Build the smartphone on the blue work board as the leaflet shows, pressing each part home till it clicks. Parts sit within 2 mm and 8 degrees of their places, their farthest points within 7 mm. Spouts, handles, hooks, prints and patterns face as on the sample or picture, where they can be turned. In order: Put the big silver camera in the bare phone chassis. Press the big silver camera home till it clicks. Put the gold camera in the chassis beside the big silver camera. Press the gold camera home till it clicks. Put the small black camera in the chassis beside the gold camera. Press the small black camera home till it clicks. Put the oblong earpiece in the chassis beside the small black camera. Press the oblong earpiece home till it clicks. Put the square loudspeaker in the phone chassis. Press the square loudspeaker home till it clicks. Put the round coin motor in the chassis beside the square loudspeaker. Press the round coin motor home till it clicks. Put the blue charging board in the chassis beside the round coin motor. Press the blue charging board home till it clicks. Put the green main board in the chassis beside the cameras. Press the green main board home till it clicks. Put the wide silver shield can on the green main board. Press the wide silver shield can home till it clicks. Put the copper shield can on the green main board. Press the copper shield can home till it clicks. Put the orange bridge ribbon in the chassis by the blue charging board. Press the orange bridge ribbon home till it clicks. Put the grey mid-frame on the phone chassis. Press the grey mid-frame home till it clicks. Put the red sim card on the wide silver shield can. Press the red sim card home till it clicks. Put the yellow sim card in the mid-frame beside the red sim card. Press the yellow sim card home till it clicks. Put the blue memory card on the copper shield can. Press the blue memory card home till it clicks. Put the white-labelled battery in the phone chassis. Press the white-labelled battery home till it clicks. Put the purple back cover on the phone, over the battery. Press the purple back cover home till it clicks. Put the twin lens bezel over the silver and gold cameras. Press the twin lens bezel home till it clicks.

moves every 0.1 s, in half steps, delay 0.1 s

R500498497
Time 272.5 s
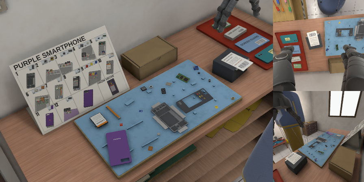C543 R588682539500600499411500455152t500408677i515590678m485590678e692563529

hold
hold
R497496497
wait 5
R496498496500498500500t500501500i500499500m500499500
R482498495500486500500t500509500i500491500m500491500
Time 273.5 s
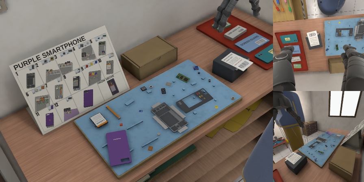C543 R588682540500600499411500455152t500408677i515590678m485590678e692563529

R465496492500472500500t500512500i500488500m500488500
R449496490501460499500t500511499i500489499m500489499
R442498491501454499500t500508499i500490499m500490499e442488506
R451498492500460500500t500507500i500489500m500489500e453490503
R465496492500470500500t500506500i500488500m500488500e469496502
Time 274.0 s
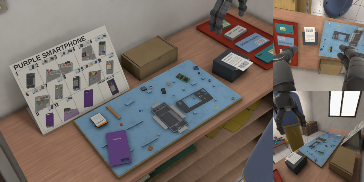C543 R576682538501600499430500428128t500423676i515574678m485574678e678560530

R482496495501484501500t500506500i500488500m500488500e486500502
Rt500507500i500488500m500488500
Rt500508500i500488500m500488500
R500498497500500500500t500508500i500488500m500488500
Rt500509500i500488498m500488498
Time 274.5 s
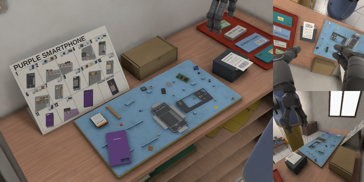C543 R573682538500600500438500421099t500434677i515555678m485555678e676559530

Rt500509500i500488492m500488492
Rt500510500i500488487m500488487
Rt500510500i500488485m500488485
Rt500510498i500489490m500489490 B500500509
Rt500512490i500489495m500489495 B500500525
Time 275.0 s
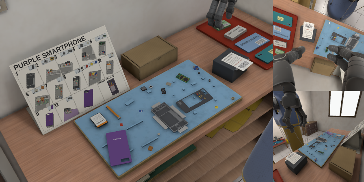C543 R573682538501600500438500421064t500448677i515535663m485535663e674559531

Rt500512485i500491498m500491498 B500500542
Rt500511485i500489499m500489499 B500500553
Rt500510491i500494500m500494500 B500500558
Rt500508496i500495500m500495500 B500500556
Rt500507499i500497500m500497500 B500500546
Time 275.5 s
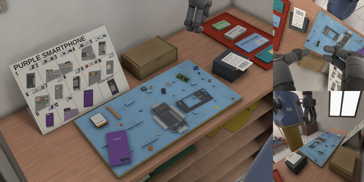C543 R542682527501600500454500411032t500467659i515521660m485521660e641559539

Rt500505500 B500500531
Rt500507500 B500500514
Rt500506500
Rt500506500
Rt500501500i500499500m500499500
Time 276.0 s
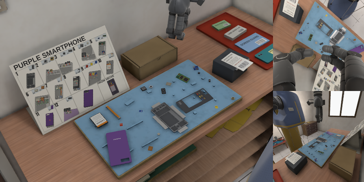C543 R531682521501600500461500408020t500477659i515519660m485519660e632559540

Rt500503498i500496499m500496499
Rt500501499i500499499m500499499
Rt500502500i500501500m500501500
hold
hold
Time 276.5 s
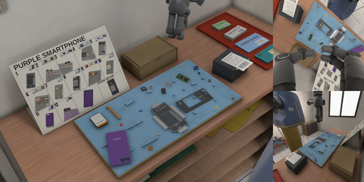C543 R531682521501600500461500408016t500480658i515518659m485518659e632559540

R476504504500490500500
R452514510500476500500
R437538515501450499500
R433558517503424500500e427518495
R440572515501412501500e429522495
